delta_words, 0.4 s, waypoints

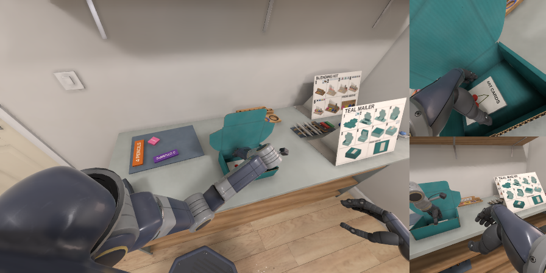R 446 476 138, -59 60 54, 41 -35 84, 52, tips 15 13 125, 21 80 126, 4 80 126, -13 81 122, -27 83 109. L 201 575 399, 0 100 0, 23 0 -97, 96, tips 15 12 123, 21 -106 124, 4 -107 126, -13 -107 122, -28 -104 103. Base. Head 26 44. Camera 618, 0 69 72, 100 0 0

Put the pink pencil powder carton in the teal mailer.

R right 0 open 1t500501500i500499500m500499500r500500500l500500500 L left 30 up 70 near 16 tipaway 0 close 1t500500500i500500501m500499500r500501500l500498499 B500500500
